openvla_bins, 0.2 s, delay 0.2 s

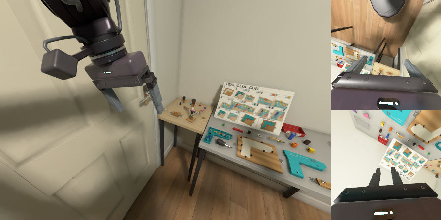R 611 11 355, 46 8 88, -85 32 42, 30. L -70 -6 279, 24 73 65, -93 -3 37, 110. Base. Camera 550, 0 -85 -53

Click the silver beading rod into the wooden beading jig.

128 128 128 128 128 128 70 128 128 128 128 128 128 255 135 107 149
